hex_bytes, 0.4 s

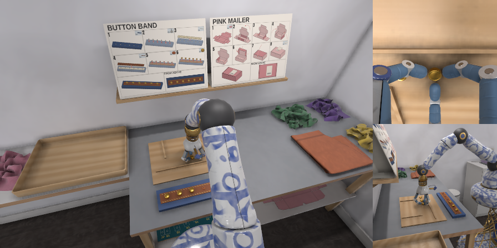R 30 754 589, 0 100 0, -96 1 27, 27, tips 0 -22 132, 18 11 132, -19 11 132. Base. Head -15 41. Camera 769, 0 66 75, 100 0 0

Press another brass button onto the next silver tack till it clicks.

7FF801811800800800DF58008448047CB7E87FF8347DF801800800800800800
